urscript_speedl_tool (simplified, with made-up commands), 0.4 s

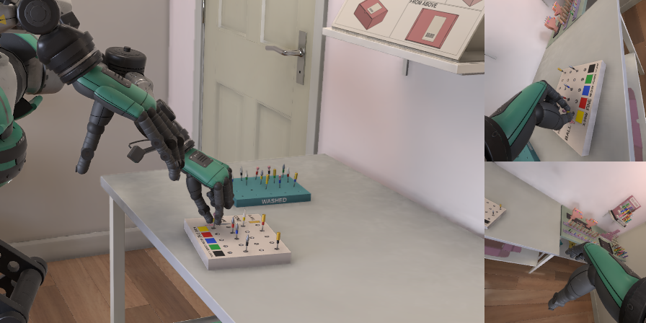R -134 320 996, 0 100 0, 100 0 7, 96, tips 15 -12 123, 21 106 124, 4 106 125, -13 107 122, -28 104 102. L -31 569 1464, 19 97 12, -87 11 48, 0, tips 15 -36 125, 16 -55 126, 7 -44 73, -10 -40 65, -22 -39 58. Camera 614, 1 30 96, 100 -4 0

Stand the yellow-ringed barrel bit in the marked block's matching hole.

right: speedl(in_tool([0.000, 0.000, 0.000, 0.00, 0.00, 0.00]), a=5)
right: rq_move(0)
right: set_thumb([0.000, 0.000, 0.000])
right: set_index([0.000, 0.000, 0.000])
right: set_middle([0.000, 0.000, 0.000])
right: set_ring([0.000, 0.000, 0.000])
right: set_little([0.000, 0.000, 0.000])
left: speedl(in_tool([0.000, 0.000, 0.000, 0.00, 0.00, 0.00]), a=5)
left: rq_move(242)
left: set_thumb([0.000, 0.008, 0.000])
left: set_index([-0.002, -0.013, 0.000])
left: set_middle([0.000, 0.000, 0.003])
left: set_ring([0.000, 0.000, 0.000])
left: set_little([-0.001, 0.000, 0.003])
